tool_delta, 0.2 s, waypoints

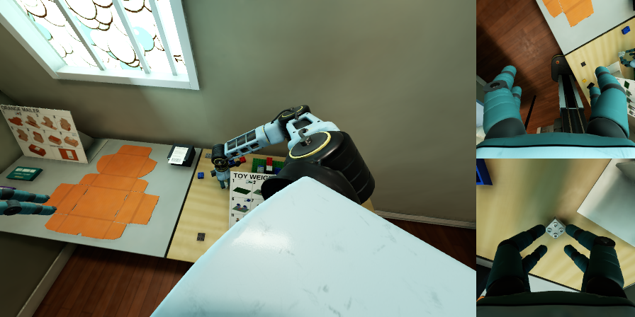R -70 722 380, 0 100 0, 41 0 -91, 28, tips 19 -22 131, 19 22 131, -19 22 131, -19 -22 131. L -412 297 55, 0 100 0, 62 0 79, 112, tips 19 66 131, 19 -66 131, -19 -66 131, -19 66 131. Base. Head -52 54. Camera 1563, 0 81 59, 100 0 0

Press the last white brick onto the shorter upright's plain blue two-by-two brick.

R499501509501500500501t500500500i500500500m500501500r500500500 L499500500 B500500500 E501500
